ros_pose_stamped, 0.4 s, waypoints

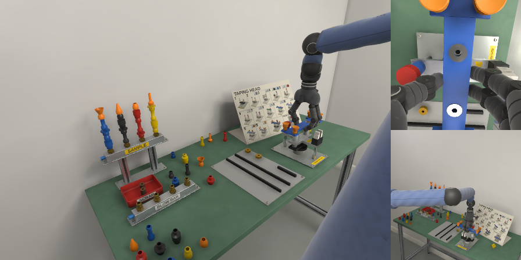R 755 -538 1010, 1 0 -100, -98 -22 -1, 32, tips 0 -27 176, 15 27 177, -15 27 178. Base. Camera 40 272 1495, 84 -32 -44, -39 -92 -7
pose: {position: {x: 0.7550, y: -0.5378, z: 1.0099}, orientation: {x: -0.781, y: 0.624, z: -0.001, w: 0.004}}
gripper: {position: 0.0322}
thumb: {thumb_x: 0.0000, thumb_y: -0.0275, thumb_z: 0.1762}
index: {index_x: 0.0152, index_y: 0.0271, index_z: 0.1775}
middle: {middle_x: -0.0152, middle_y: 0.0274, middle_z: 0.1777}
base: {forward: 0.0000, left: 0.0000, turn_left: 0.000}

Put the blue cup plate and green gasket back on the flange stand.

pose: {position: {x: 0.7556, y: -0.5381, z: 1.0019}, orientation: {x: -0.781, y: 0.624, z: -0.002, w: 0.004}}
gripper: {position: 0.0172}
thumb: {thumb_x: 0.0000, thumb_y: -0.0083, thumb_z: 0.1696}
index: {index_x: 0.0152, index_y: 0.0134, index_z: 0.1734}
middle: {middle_x: -0.0152, middle_y: 0.0124, middle_z: 0.1734}
